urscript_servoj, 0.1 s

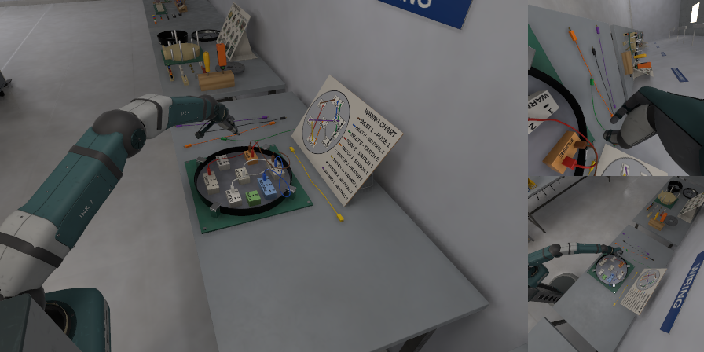R joints 42 64 50 14 -49, 665 -560 142, -2 -59 -80, 100 -8 4, 7, tips 15 32 124, 16 62 125, 7 44 69. Torso joints 625. Base. Camera -305 -283 766, 71 -28 -65, -37 -93 0
servoj([0.7282, 1.1196, 0.8677, 0.2490, -0.8543])
rq_move(237)
set_thumb([0.015, 0.032, 0.124])
set_index([0.016, 0.062, 0.125])
set_middle([0.007, 0.044, 0.069])
set_torso([0.625])
set_base([0.000, 0.000, 0.0000])

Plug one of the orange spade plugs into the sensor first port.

servoj([0.7126, 1.1803, 0.6879, 0.4396, -0.8283])
rq_move(238)
set_thumb([0.015, 0.031, 0.125])
set_middle([0.006, 0.044, 0.071])
set_base([0.000, 0.000, -0.0001])
